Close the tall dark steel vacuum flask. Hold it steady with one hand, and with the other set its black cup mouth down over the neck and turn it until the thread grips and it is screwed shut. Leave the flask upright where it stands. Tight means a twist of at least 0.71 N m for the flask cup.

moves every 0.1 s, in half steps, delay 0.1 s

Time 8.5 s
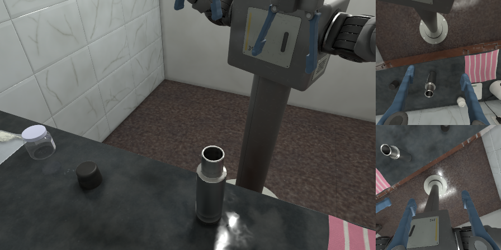C539 R507559438500600500426500568124e457521499 L558575394500600501574500432124e619536343

hold
R494506496500502500500 L500506496501496502500
R483514489500506500500 L497516488503490507500
R464532480500512500500 L497534475508476514500
R442550467500518500500 L495554459515462522500
R420570456500524500500 L493574445522450530500
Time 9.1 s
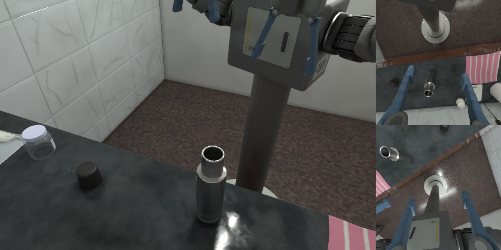C539 R505561436500600500428500570124e456523499 L557577393497600502577504436124e621539342

R405584445500528500500 L493588434528442534500
R395592440500532500500 L494594429534438536500
R390596438501534502500 L493596428537436535500
R390598438499534503500 L493598428543436533500
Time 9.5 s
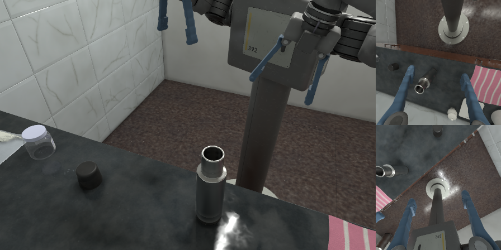C539 R491574428501600500440500580124e452531499 L556591383477597513590526465124e640558338

R390598438499534503500 L492598426547438531500
R390598438499534503500 L493596428552440529500
R390598438499534503500 L492596426556442528500
R389598436499534503500 L492596426558446527500
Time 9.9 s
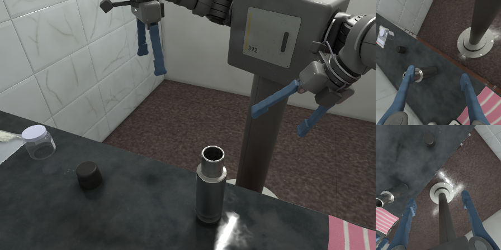C539 R472590418501600501456500590124e448540496 L555607371454585524589546507124e665574346

R387598437499534503500 L492596424561448525500
R387598437499534503500 L490596425564450522500
R389596436499534503500 L488598425568454521500
R390598438499534503500 L481600430570458520500
